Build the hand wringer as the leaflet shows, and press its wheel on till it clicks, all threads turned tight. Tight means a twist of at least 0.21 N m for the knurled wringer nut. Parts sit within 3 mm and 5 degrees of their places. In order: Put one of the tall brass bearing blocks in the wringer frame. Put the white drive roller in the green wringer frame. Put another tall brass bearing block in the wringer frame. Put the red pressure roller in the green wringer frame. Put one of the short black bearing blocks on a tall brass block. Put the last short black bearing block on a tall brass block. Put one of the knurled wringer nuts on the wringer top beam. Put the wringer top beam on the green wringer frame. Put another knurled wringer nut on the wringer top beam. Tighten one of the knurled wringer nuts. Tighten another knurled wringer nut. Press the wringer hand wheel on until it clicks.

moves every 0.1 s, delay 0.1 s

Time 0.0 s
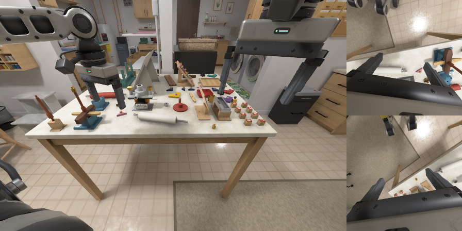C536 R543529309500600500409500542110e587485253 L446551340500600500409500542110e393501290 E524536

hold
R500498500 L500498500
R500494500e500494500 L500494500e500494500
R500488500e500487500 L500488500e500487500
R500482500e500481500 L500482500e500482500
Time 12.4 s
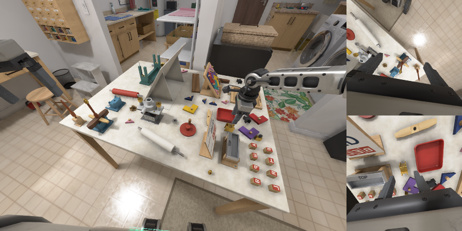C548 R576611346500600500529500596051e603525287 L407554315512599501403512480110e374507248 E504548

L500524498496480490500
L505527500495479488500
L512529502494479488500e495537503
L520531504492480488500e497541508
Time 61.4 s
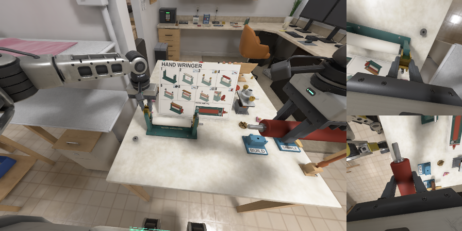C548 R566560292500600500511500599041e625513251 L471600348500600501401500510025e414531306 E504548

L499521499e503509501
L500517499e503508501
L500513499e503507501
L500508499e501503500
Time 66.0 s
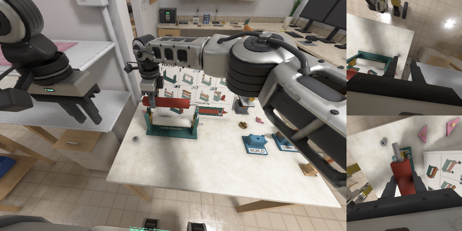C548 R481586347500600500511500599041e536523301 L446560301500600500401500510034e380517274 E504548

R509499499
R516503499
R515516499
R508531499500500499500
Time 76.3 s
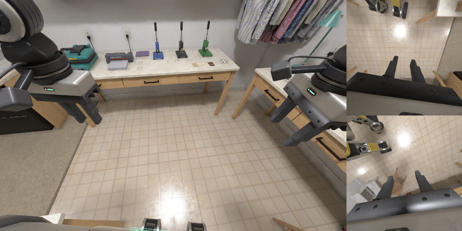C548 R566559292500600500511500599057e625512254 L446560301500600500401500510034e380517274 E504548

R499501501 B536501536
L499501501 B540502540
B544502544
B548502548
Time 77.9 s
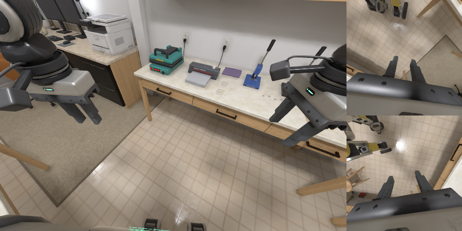C548 R566560292500600500511500599057e624512259 L446560301500600500401500510034e379517274 E504548

B575505576
B575505576
B575505576
B574505575
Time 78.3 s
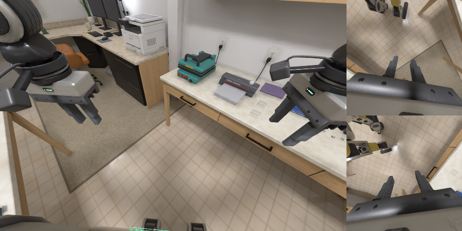C548 R566560292500600500511500599057e624512259 L446560301500600500401500510034e379518274 E504548

B573505574
B572505573
B571505572
B569505571
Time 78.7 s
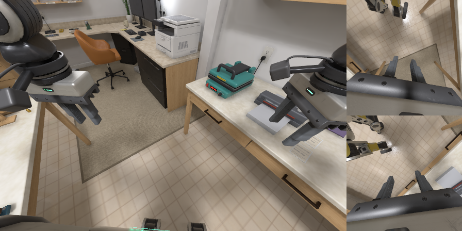C548 R566560292500600500511500599057e624512258 L446560301500600500401500510034e379518274 E504548

B567504569
B565504566
B562504563
L500500500 B560503560
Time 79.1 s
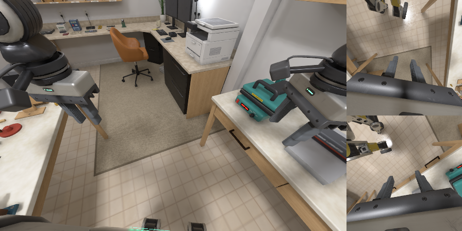C548 R566560292500600500511500599057e624512257 L446560301500600500401500510034e379518274 E504548

B557503557
B553502554
B549502551
B546502547
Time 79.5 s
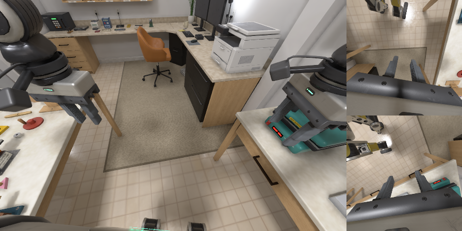C548 R566560292500600500511500599057e624512256 L446560301500600500401500510034e379517274 E504548

B542502542
L500500500 B538501538
B534501534
B530501530
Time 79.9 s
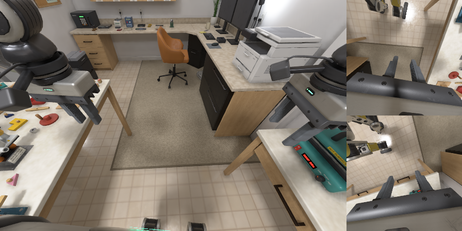C548 R566560292500600500511500599057e625512254 L446560301500600500401500510034e380517274 E504548

R500500499 L500500500 B525501526
B520500521
B515500516
R501500499 B511500511
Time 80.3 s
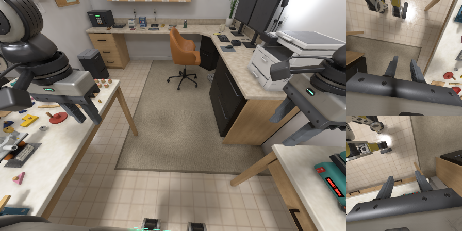C548 R566560292500600500511500599057e625512252 L446560301500600500401500510034e380517274 E504548

B506500506
L500500500
hold
hold
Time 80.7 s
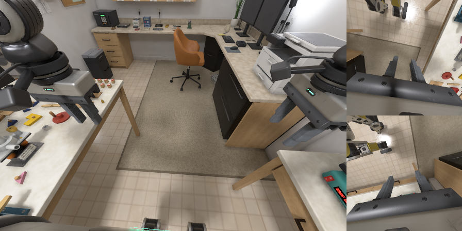C548 R566560292500600500511500599057e625512251 L446560301500600500401500510034e380517274 E504548

hold
hold
hold
hold
B502500500
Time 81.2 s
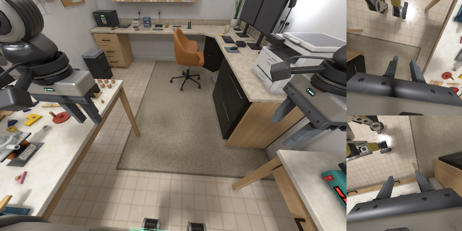C548 R566560292500600500511500599057e625512251 L446560301500600500401500510034e380517274 E504548

B506500500
B511500501
B517500502
B522500502
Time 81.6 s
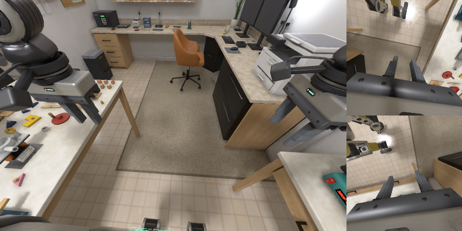C548 R566560292500600500511500599057e625512251 L446560301500600500401500510034e380517274 E504548

B526500502
B531500503
B536500503
B540500504
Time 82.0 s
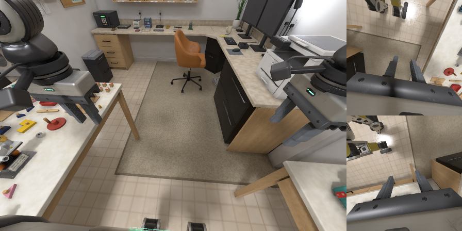C548 R566560292500600500511500599057e625512251 L446560301500600500401500510034e380517274 E504548

B544500504
B549500504
B553501504
B556501505
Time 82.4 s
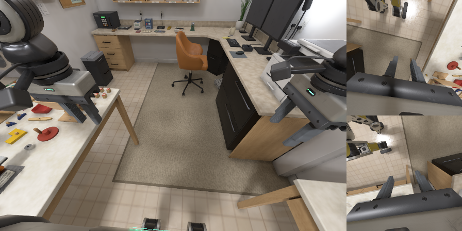C548 R566560292500600500511500599057e625512251 L446560301500600500401500510034e380517274 E504548

B559500506
B562500506
B565500506
B567500506
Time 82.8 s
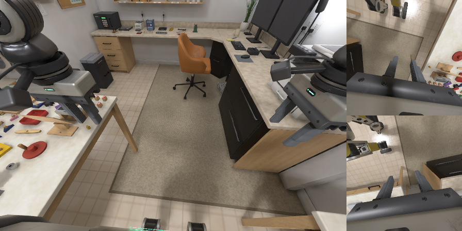C548 R566560292500600500511500599057e625512251 L446560301500600500401500510034e380517274 E504548

B569501506
B571501506
B573500506
B574500507
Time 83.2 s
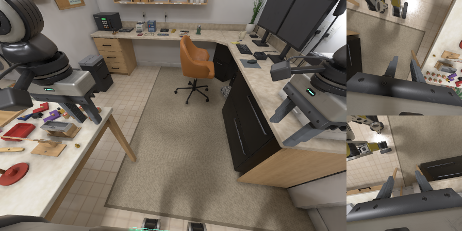C548 R566560292500600500511500599057e625512251 L446560301500600500401500510034e381517274 E504548

B575501507
B575501507
B574500506
B574500506
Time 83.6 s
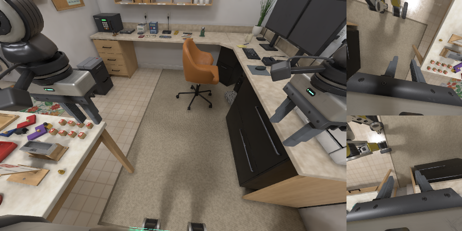C548 R566560291500600500511500599057e625512251 L446560301500600500401500510034e381517274 E504548

B574500507
B573501507
B571501506
B569500506
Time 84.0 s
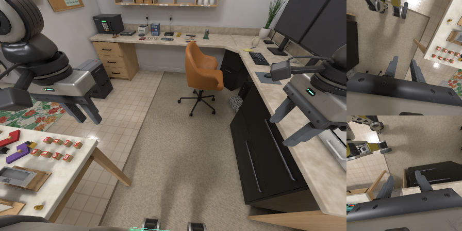C548 R566560292500600500511500599057e625512251 L446560301500600500401500510034e380517274 E504548

B568500506
B565500506
B562501506
B559501505
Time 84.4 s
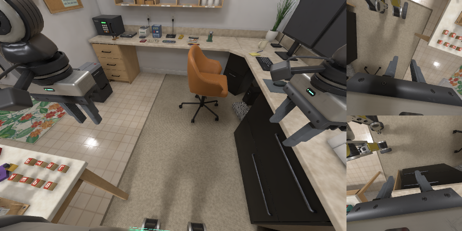C548 R566560291500600500511500599057e625512251 L446560301500600500401500510034e380517274 E504548

B557500505
B553500505
B549500505
B545500504
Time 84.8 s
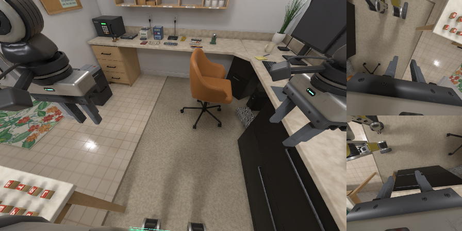C548 R566560291500600500511500599057e625512251 L446560301500600500401500510034e380517274 E504548

B540500503
B536500503
B531500503
B527500502
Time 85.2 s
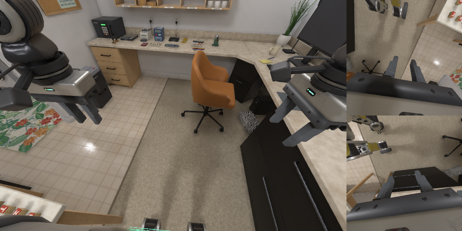C548 R566560292500600500511500599057e625512251 L446560301500600500401500510034e380517274 E504548

B522500502
B517500502
B512500501
B507500500
